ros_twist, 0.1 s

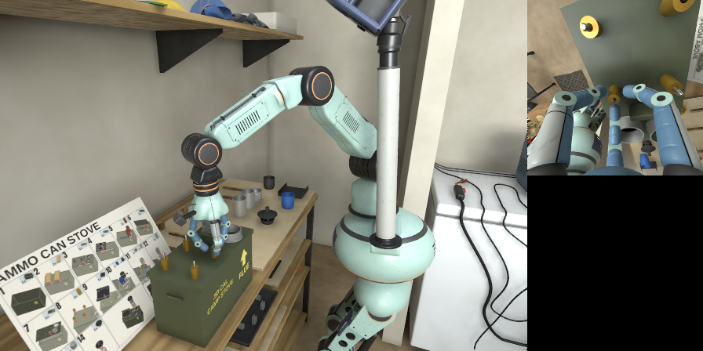R 322 479 209, -5 -3 -100, 71 -70 -1, 28, tips 0 -22 146, 19 11 147, -19 11 147. Base. Camera -66 1107 659, 35 -87 -34, -93 -37 0

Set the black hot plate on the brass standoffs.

twist: {linear: {x: -0.001, y: -0.002, z: 0.073}, angular: {x: 0.00, y: 0.00, z: 0.00}}
gripper: {position: 0.028}
thumb: {thumb_x: 0.000, thumb_y: 0.000, thumb_z: 0.000}
index: {index_x: 0.000, index_y: 0.000, index_z: 0.000}
middle: {middle_x: 0.000, middle_y: 0.000, middle_z: 0.000}
cmd_vel: {linear: {x: 0.000, y: 0.000}, angular: {z: 0.00}}
